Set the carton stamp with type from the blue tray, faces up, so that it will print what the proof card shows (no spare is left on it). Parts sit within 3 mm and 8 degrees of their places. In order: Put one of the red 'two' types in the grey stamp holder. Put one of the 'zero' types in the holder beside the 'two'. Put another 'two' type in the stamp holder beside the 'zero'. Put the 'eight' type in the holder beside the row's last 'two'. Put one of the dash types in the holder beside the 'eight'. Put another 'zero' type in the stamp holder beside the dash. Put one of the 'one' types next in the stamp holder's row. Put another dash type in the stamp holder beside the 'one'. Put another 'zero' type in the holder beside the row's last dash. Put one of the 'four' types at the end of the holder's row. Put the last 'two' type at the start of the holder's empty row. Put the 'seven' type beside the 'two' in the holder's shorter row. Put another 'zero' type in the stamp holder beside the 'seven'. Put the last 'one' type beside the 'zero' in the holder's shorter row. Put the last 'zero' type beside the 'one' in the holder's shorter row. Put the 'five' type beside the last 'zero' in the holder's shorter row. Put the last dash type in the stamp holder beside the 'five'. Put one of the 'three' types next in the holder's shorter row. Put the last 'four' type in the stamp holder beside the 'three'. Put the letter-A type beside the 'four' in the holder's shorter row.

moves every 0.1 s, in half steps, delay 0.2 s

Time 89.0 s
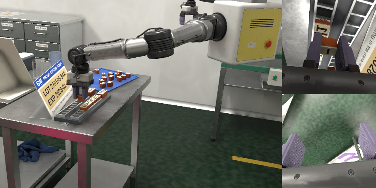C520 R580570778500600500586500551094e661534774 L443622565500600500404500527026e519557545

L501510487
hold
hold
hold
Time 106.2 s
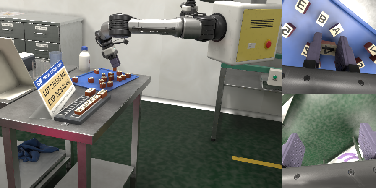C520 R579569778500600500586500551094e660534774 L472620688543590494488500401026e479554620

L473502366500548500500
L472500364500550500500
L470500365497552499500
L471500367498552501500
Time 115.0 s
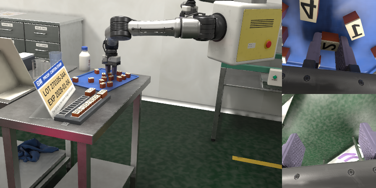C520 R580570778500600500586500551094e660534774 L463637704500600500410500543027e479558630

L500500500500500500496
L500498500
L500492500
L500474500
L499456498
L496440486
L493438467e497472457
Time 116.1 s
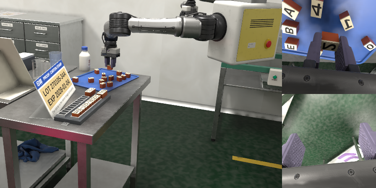C520 R580569778500600500586500551094e660534774 L462624699499600500410499543026e479552620

L470500370500494500500
L472502369500494500500
L472500369500494500500
L472500369500494500500
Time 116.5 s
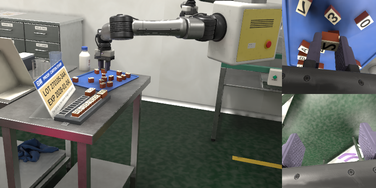C520 R580569778500600500586500551094e660534774 L456622670500600500408500539026e482553596

L471500372500494500500
L472502369500492500500
L472500369498492501500e550510426
L473500370498494501500e549514434
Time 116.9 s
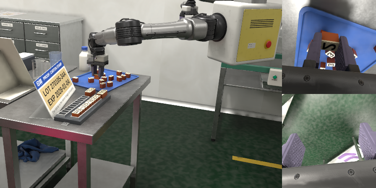C520 R580570778500600500586500551094e660534774 L450622643500600501407500535026e491554575

L473504378499496498500
L474508387500496500500
L481514413500496500500
L489520445
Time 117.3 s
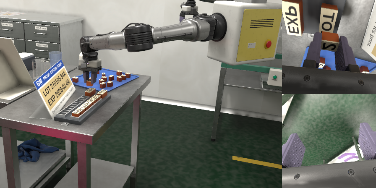C520 R580569778500600500586500551094e660534774 L444622617500600500405500531026e501556561

L495516477
hold
hold
hold
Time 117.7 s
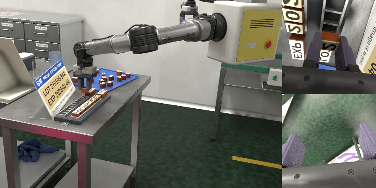C520 R580570778500600500586500551094e660534774 L442625604500600500404500530026e505556557

L500514500
L498526501
L498528501
L500522500
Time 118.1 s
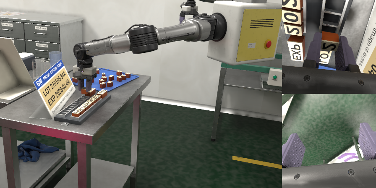C520 R580570778500600500586500551094e660534774 L442627604500600500404500530026e505556557

L500518500
L500516500
L500514500
L500510500
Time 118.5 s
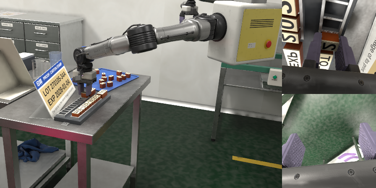C520 R580570778500600500586500551094e660534774 L442632604500600500404500530026e503556559

hold
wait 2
L500504500500498500510
L500504500500498500505
hold
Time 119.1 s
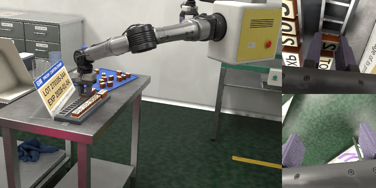C520 R579570778500600500586500551094e660534774 L442633604500600500404500530026e503556559

hold
L500488500
L500468500
L508456521500492500500e506506494
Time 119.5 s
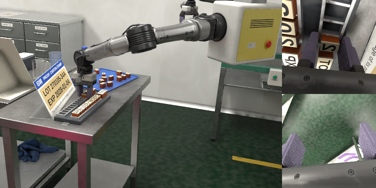C520 R580570778500600500586500551094e660534774 L442633604500600500404500529032e503556560

L520456558500480500500
L532468593500464500500
L541484611500448500500
L544494616500438500500
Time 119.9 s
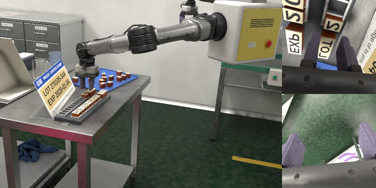C520 R580570778500600500586500551094e660534774 L444625611500600500402500520031e504556559

L545498618500434500500
L545500621500434500500
L543500622500434500500
L543506617502436499500
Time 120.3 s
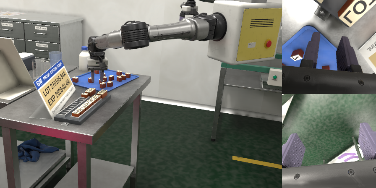C520 R580570778500600500586500551094e660534774 L453624635499600500403499477031e497555567

L540514609502438499500
L531524584502448499500
L520532551500466500500
L508530521500482500500
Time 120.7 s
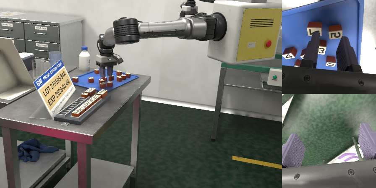C520 R579570778500600500586500551094e660534774 L461625656499600500419499441031e487553583

L503516505
hold
hold
hold
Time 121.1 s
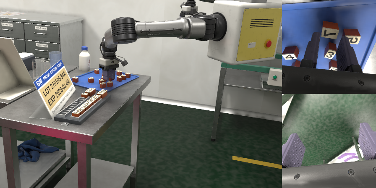C520 R580570778500600500586500551094e660534774 L464630663499600500430499429031e485554590

hold
L500516500
L500530500
L500534500
L500526500
L500514500
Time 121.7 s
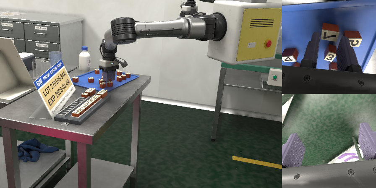C520 R579570778500600500586500551094e660534774 L464632663499600500430500429031e484554591

hold
hold
L500500500500500500496
hold
hold
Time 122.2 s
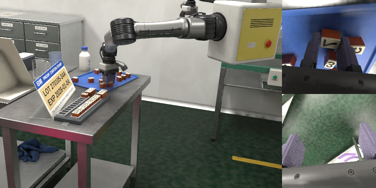C520 R580570778500600500586500551094e660534774 L464637663499600500430500429031e484555592

L500500500500500500496
hold
L500500500500500500496
hold
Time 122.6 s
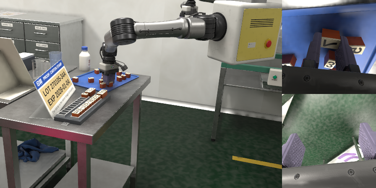C520 R580570778500600500586500551094e660534774 L464637663499600500430500429027e484555592

L500498500
L500492500
L500474500
L499456498
L493442485500494500500
L488438470500486500500
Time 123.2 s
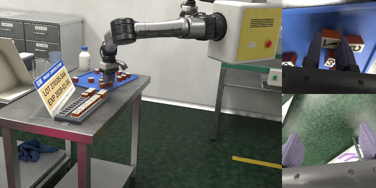C520 R580570778500600500586500551094e660534774 L464635663499600500430500429026e484555591

L479452440499462498500
L471472416499440498500
L466490404500420500500e539508431
L465498402500410500500e540512435
